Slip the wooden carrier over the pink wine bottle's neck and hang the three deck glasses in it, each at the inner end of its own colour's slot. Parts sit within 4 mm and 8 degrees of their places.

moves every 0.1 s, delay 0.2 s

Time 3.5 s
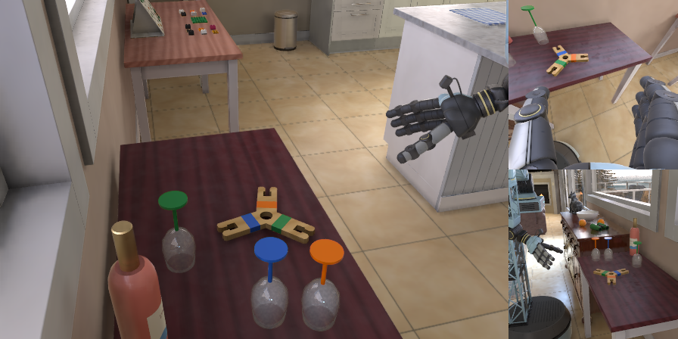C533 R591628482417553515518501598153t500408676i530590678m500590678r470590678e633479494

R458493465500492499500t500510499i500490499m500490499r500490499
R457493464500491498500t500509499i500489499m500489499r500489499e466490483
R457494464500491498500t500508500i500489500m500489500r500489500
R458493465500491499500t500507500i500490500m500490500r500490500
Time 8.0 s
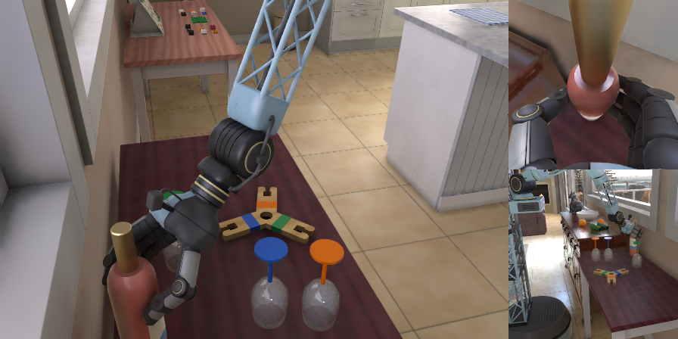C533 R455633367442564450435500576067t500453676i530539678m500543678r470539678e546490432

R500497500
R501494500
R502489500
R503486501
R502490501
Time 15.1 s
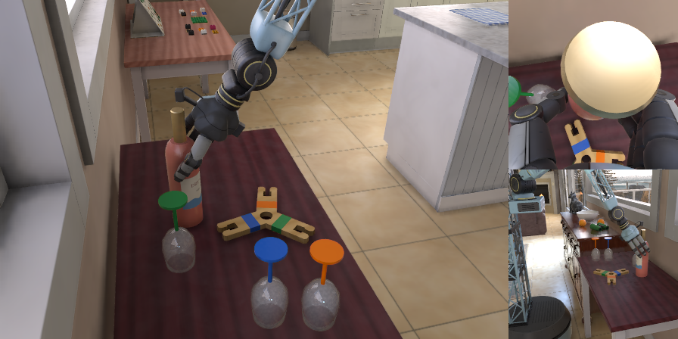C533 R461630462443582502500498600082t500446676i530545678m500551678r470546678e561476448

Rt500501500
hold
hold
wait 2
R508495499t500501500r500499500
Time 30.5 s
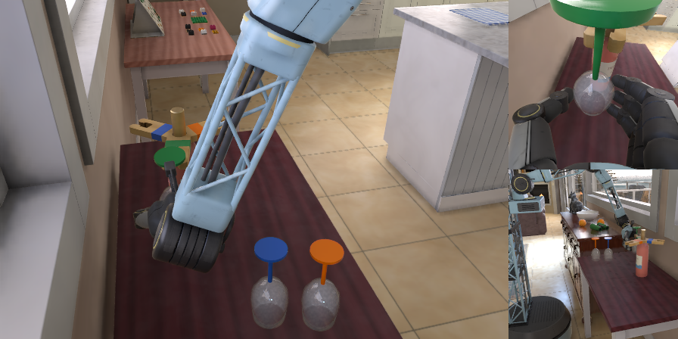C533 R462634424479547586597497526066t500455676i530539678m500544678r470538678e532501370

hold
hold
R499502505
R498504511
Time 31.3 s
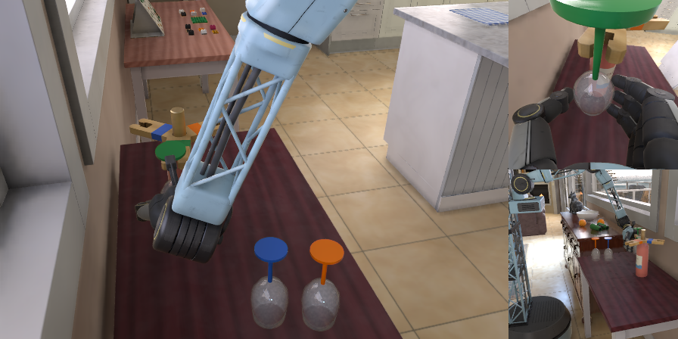C533 R461636431479546586597497525066t500455676i530539678m500544678r470538678e531503372

R499513517
R500515509
R500514504
R500510502
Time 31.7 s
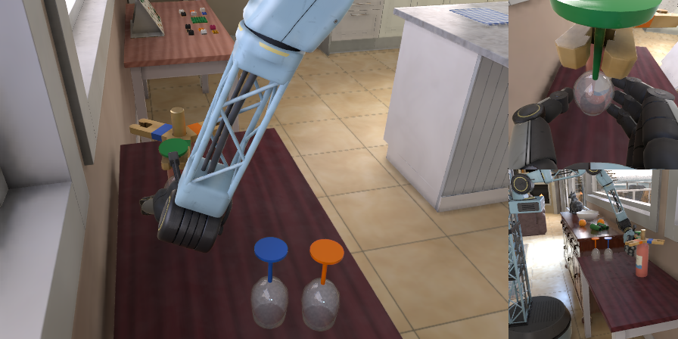C533 R461640439479546586597497525066t500455676i530539678m500544678r470538678e530508375

R500507501
R501506500
hold
R500502500
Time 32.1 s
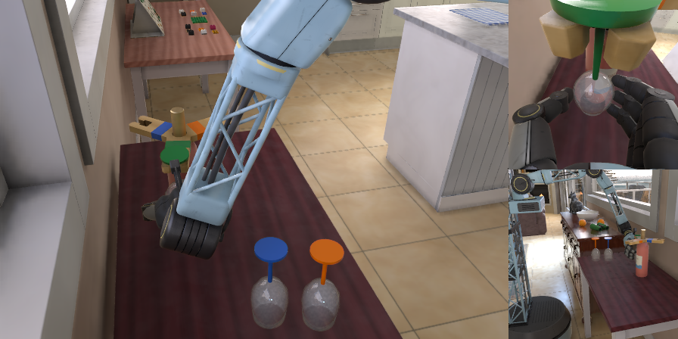C533 R460644440479546586597497526066t500455676i530539678m500544678r470538678e530511376

hold
hold
hold
Rt500504500i500499500m500495500r500499500
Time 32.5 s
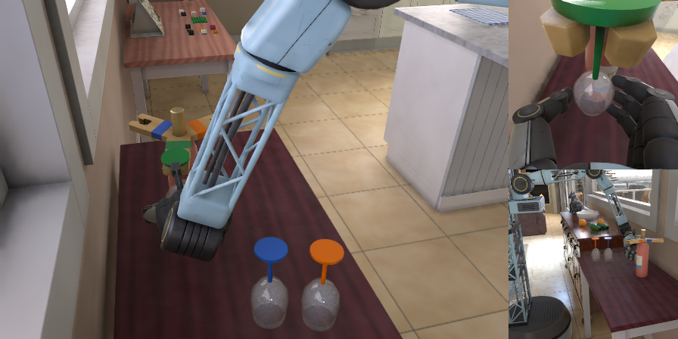C533 R461646440479546586597497526068t500454676i530540678m500545678r470538678e529512376

Rt500499500i500499500m500499500r500499500
Ri500501500m500501500r500501500
hold
Rt500499500i500502500m500501500r500502500
R500500500i500502500m500502500r500502500
Rt500495500i500506500m500505500r500506500
Rt500495500i500507500r500509500
Rt500496500m500503500
Rt500499500m500500499
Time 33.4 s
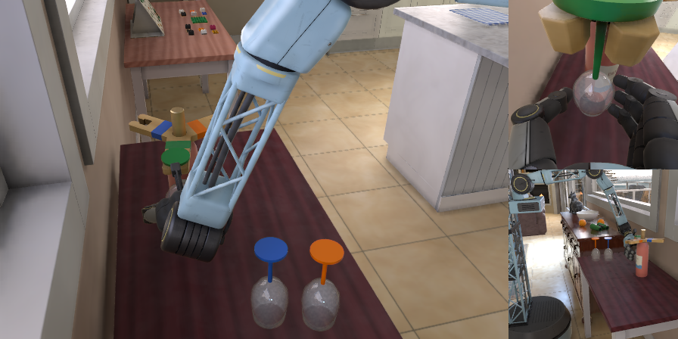C533 R461646439479546586597497526076t500450676i530545678m500549678r470543678e529512376

Rm500499500
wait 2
R502495492t500497500i500504500m500503500r500504500
R505490483t500493500i500508500m500506500r500508500
R508484473500498500500t500490500i500511500m500510500r500511500
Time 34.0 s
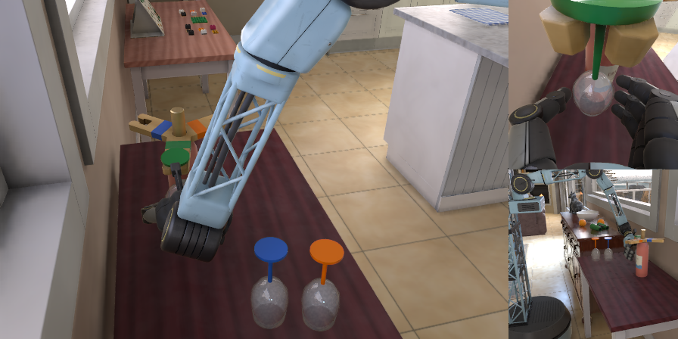C533 R461645439479546586597497526077t500449676i530548678m500549678r470548678e530511375

R511479469500496500500
R514475476499490500500
R519474488498484500500t500497500
R526477498498482499500
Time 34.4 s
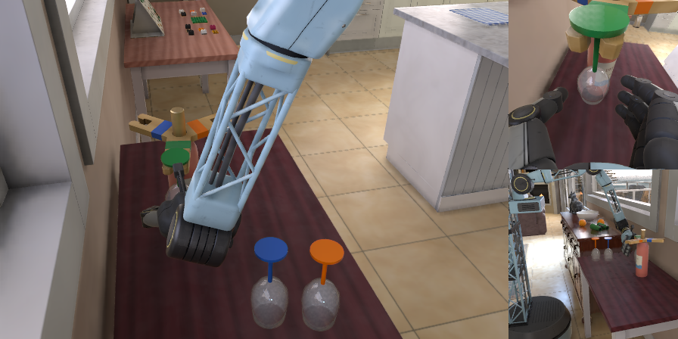C533 R464639429476546585596497529093t500441676i530557678m500557678r470557678e531504370

R532481503498481499500
R536486507499482499500e512470494
R540490509499483499500e509478501
R541496509499483499500e504486514
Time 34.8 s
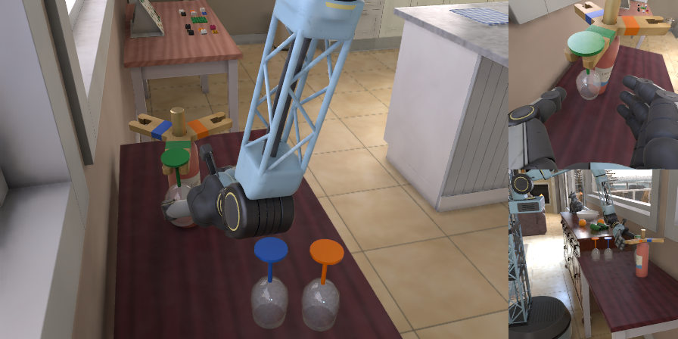C533 R476629427452549573583498556097t500439676i530559678m500559678r470559678e538483365

R542501509499483499500e500493523
R543506508499482499500e497502526
R544510505499481499500e494511527
R544514502499480499500e490521528
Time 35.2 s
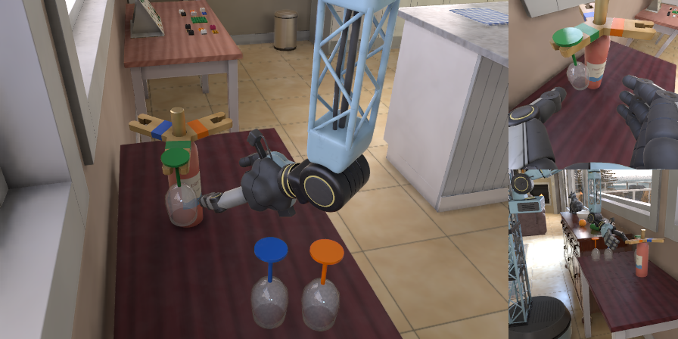C533 R491627430438550560569497573098t500438676i530559678m500559678r470559678e539478371

R544517501499480499500e488530528
R544519499499481500500e486538525
R545520496499481500500e486544523
R544520494499480499500e487547519
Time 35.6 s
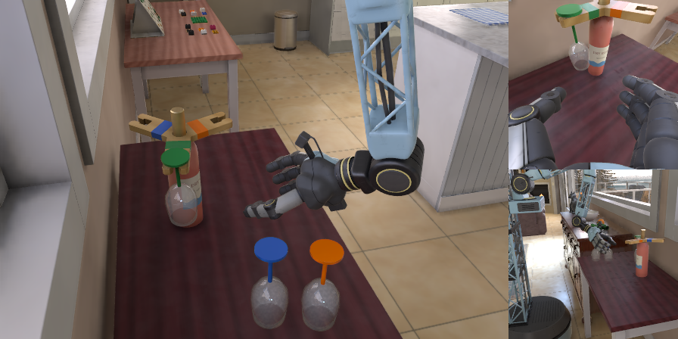C533 R510633430425552540545498589098t500438676i530559678m500559678r470559678e536486382

R543520493499480499500e489552517
R540521490499480499500e491556512
R536523486500480499500
R532523480500480499500
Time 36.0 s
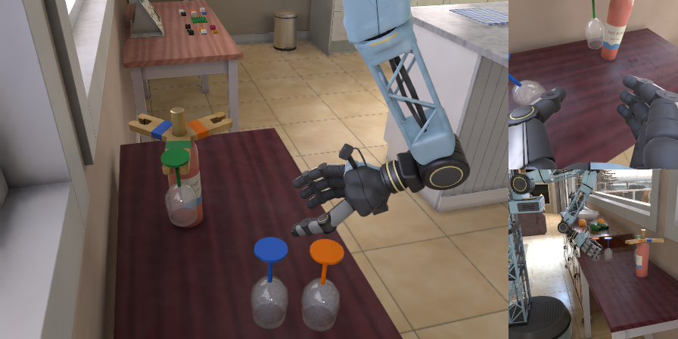C533 R532642426417555513515499599098t500438676i530559678m500559678r470559678e530511391

R529522474500480499500e497552491
R525517465500481499500e498542478
R520509456500483499500e499525473
R514502454500487499500e500507478
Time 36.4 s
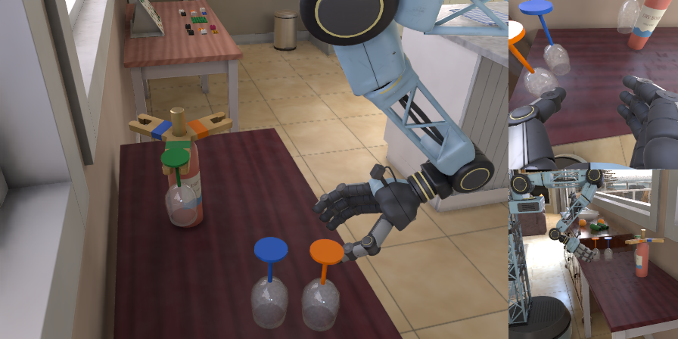C533 R545651415418557489486499599098t500438676i530559678m500559678r470559678e528531386

R508499458500492498500e501495479
R500500468500496499500e499492481
R494503478500499499500e500493485
R494503489
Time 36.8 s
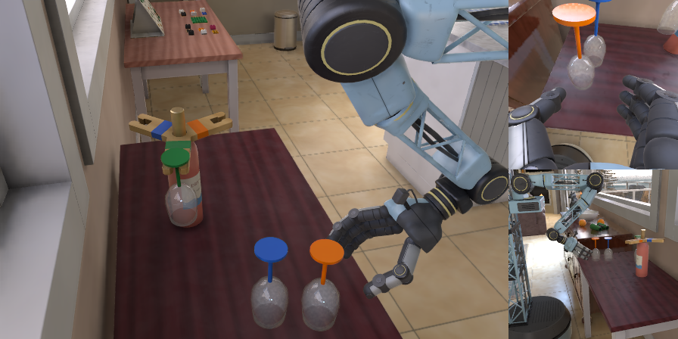C533 R550652396423558476470500595098t500438676i530559678m500559678r470559678e528531377

hold
hold
hold
R500500500
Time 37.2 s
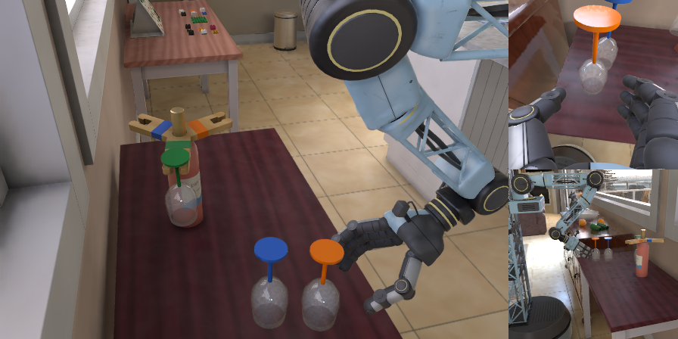C533 R548653392423559476470500595098t500438676i530559678m500559678r470559678e528530375

R497501499t500503500i500498500m500498500r500497501
R485506495t500507500i500494500m500495500r500493501
R474512491t500510500i500491500m500491500r500490500e501491491
R468516488t500511500i500489500m500489500r500489500e501491487
R469516489i500489500m500488500r500489500e501492491
